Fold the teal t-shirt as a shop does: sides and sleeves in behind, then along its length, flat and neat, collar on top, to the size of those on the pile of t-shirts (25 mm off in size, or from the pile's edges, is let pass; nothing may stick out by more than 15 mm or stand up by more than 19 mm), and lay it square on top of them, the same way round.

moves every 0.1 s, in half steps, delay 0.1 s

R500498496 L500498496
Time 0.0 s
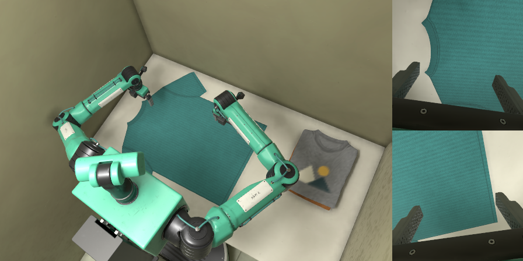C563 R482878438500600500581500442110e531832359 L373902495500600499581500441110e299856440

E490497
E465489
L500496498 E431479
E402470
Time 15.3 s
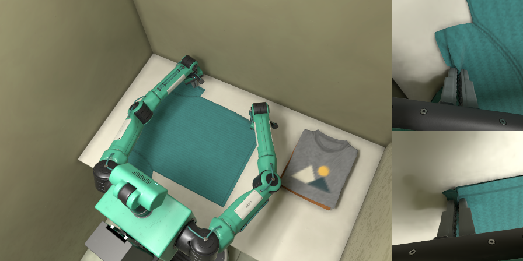C563 R521948463500600500450500413005e520886369 L435947538500600500411500454004e374888466

hold
hold
R499502496500500500490
hold
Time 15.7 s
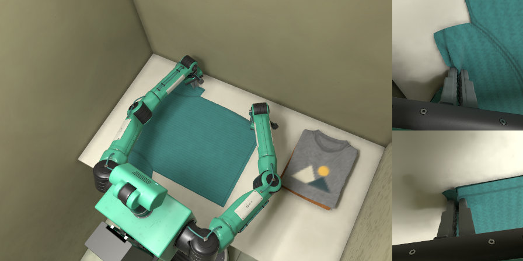C563 R521948462500600500450500413005e520886369 L434947538500600500411500454004e374888466

hold
R500494497502500499500 L496488495502498499500
R499486496503500498500 L496474495502498496500
R499482496503500498500 L496464495502498496500
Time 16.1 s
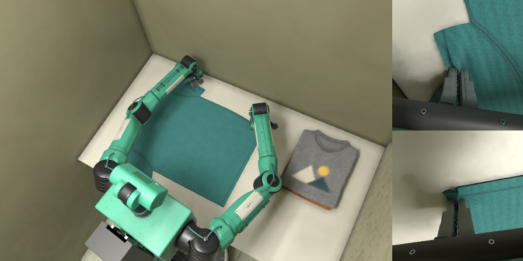C563 R521947462501600501450501413004e521886369 L434946538501600501412501453004e373888467

R498482494506500498500 L497460492504498495500
R498482494508500497500 L496460488502498493500
R499480491506500495500 L494460485502496493500
R496478491506500495500 L491456484505492494500
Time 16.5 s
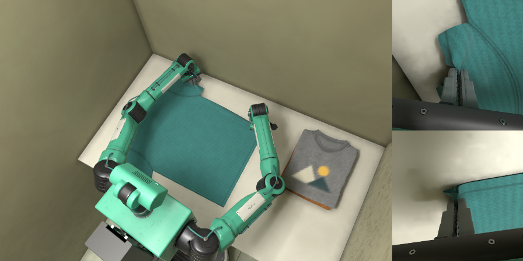C563 R520943462503600506450506413004e524886366 L433938536505600503413506452004e366888468

R496480491508500497500 L491456481504490492500
R496480488508500497500 L490456475504490492500
R495480486508500497500 L486456473504488492500
R494480485508500497500 L483456470504486492500
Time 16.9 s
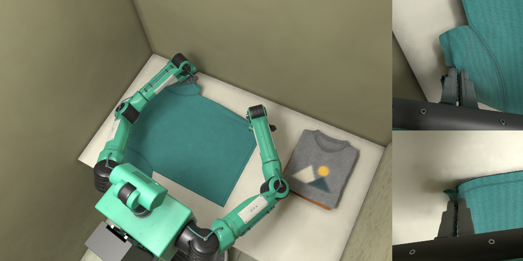C563 R519939460506599511451513414004e527886362 L431928532511599507417513446004e357890468

R491480484508500494500 L482458466504486492500e458500501
R493480483508500494500 L480460463505484494500
R490482483509500496500 L479462461505482494500
R490484480508500497500 L478468459505482494500
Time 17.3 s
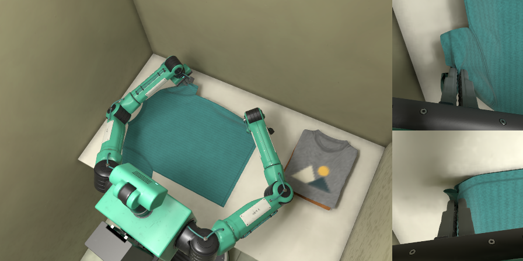C563 R518935457510598517451520415004e531886357 L427919525515598513425520437004e346890467

R490486480508500497500 L477470458505482494500
R490488480508500497500 L475474456505480494500
R489490478506500495500 L475478456505480494500
R490492480506500495500 L477484458505482494500
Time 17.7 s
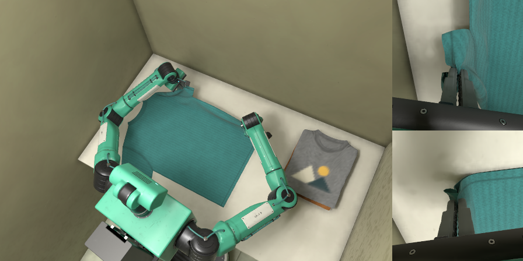C563 R515932453513597523452526416004e534886352 L422914516517596520436527428004e336892465

R491494481508500497500 L478488459505484496500
R491496481508500497500 L480490463505484496500
R493496483505500496500 L482492466505484496500
R492496486505500496500 L484494467503486498500
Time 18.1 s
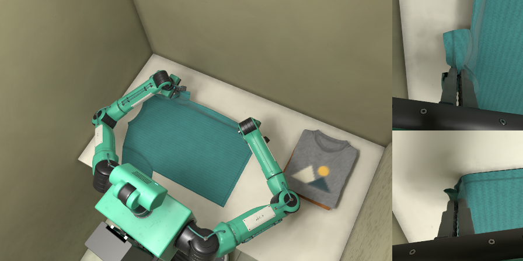C563 R513931449515595528453532418004e537887348 L417911508518595527447532421004e328894462

R493496488 L486494473503490498500
R499498491502500499500 L494496485502494499500
L498498494
hold
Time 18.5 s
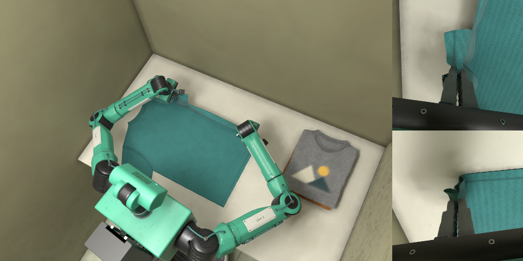C563 R512930447517594529453534418004e538887346 L415911504517594530453534419004e324894461

L500498497
hold
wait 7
Re496504501 Le502496499
hold
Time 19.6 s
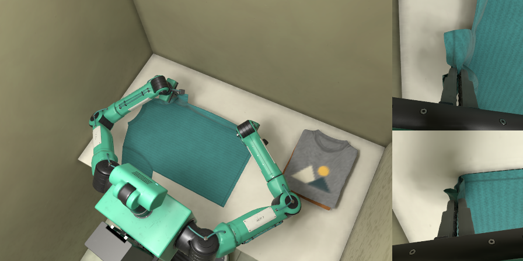C563 R512931447517594529453534418004e538888346 L415911504517594529453534419004e324894461

R500500497502500499500e496496501 Le500492497
Re496492498 L500500497e499490496
Re494490499 Le499488496
Re496490501 Le499490496
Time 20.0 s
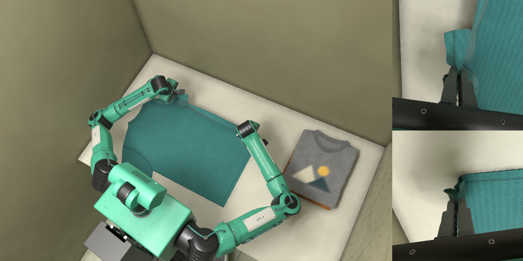C563 R512931447517594530453534418004e537887345 L415911504517594530453534419004e323892460

Re496488501 Le499488496
Re494488499 Le499486496
Re494486499 Le498482494
Re493484500 Le500482493
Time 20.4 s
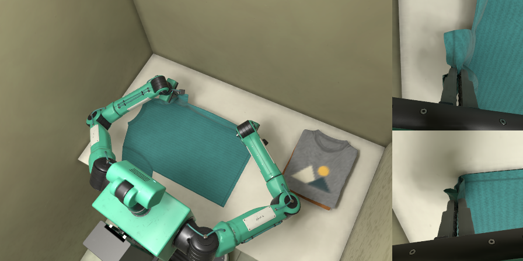C563 R512931447517594530453534418004e536884345 L415911504517594529453534419004e322889459

Re493482500 Le500480493
R500500497e493480500 Le500478493
Re492480499 Le500478493
Re490480500 Le500476493
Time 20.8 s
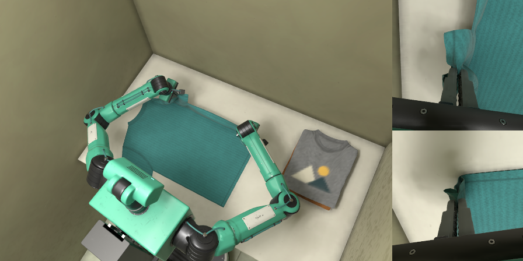C563 R512931447517594530453534418004e535880344 L415911504517594529453534419004e321884457

Re490478500 Le500474493
Re490476500 Le501474492
Re488476501 L502498499e501474492
Re488476501 Le501474492
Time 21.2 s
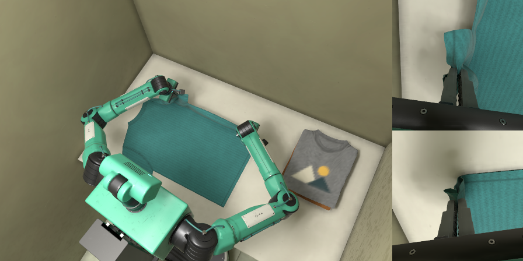C563 R512931447517594530453534418004e534875343 L415911504517594529453534419004e320878455

R499500498e490476503 Le501474492
Re490476503 Le501474492
Re488476501 Le501474492
Re488476501 Le504474492
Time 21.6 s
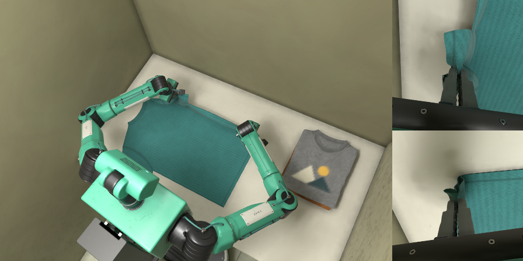C563 R512931447517594530454534418004e531869343 L415911504517594529453534419004e320872453

R500498497e487476502 Le504474492
Re488476504 Le504474492
Re488476504 Le505474494
R500498497e488476504 Le507476492
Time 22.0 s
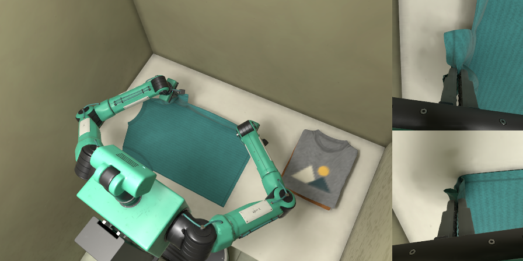C563 R512931447517594530454534418004e529864343 L415911504517594529453534419004e320866451

Re486476505 L500496497e507476492
Re485476503 Le507476492
Re484476505 Le507474492
Re485474506 Le507474492
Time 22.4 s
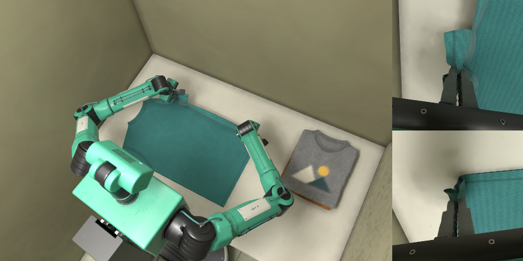C563 R512931447517594530454534418004e527858344 L415911504517594529453534418004e320860450

Re485474506 Le510474493
R500496497e483476507 Le510474493
Re483476507 Le510474493
Re481474509 Le510474493
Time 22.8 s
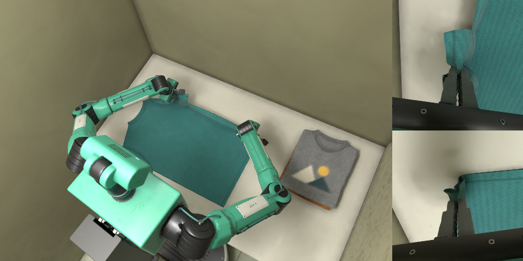C563 R512931447517594529454534418004e524852344 L415911504517594529453534419004e321854448

R500498500503502500500e481474509 Le511474492
R502498499e480474510 Le512474493
Re480474510 Le512474493
Re480474510 L500496497e512476493
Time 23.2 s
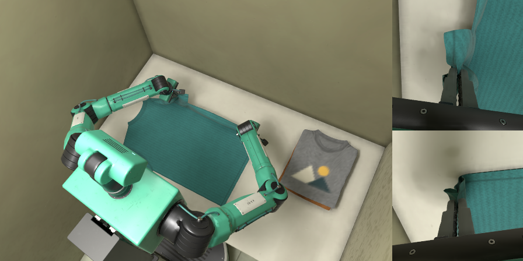C563 R512931448517594530453534419004e520847345 L415911504517594529453534419004e323848446

R500496497e483478510 Le512480493
Re484482509 Le511482495
Re484484509 Le510484497
Re487486509 Le510486497
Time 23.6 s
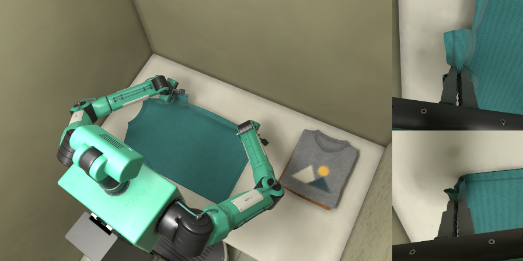C563 R512931447517594530453534419004e517842347 L415911504517594529453534419004e324843444

R500496497e487488509 Le509488499
Re489488508 Le509490499
L500494497
R500496497e490492507 Le509494499
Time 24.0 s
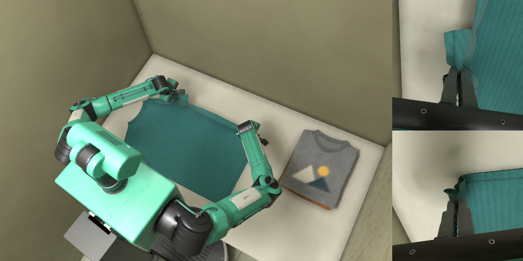C563 R512931447517594530453534419004e514839348 L415911504517594530453534419004e325840444

R500496497e490492507
Re492494506
hold
hold
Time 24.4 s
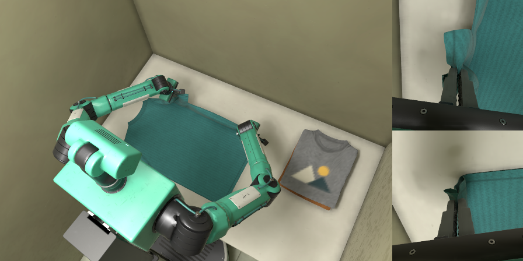C563 R512931447517594530453534419004e513837348 L415911504517594530453534419004e326838443

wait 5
L499496496
R497496492502500499500 L495496486502496499500
R493496488503500498500 L489498478503490498500
R494498485503500498500 L484498472505488496500
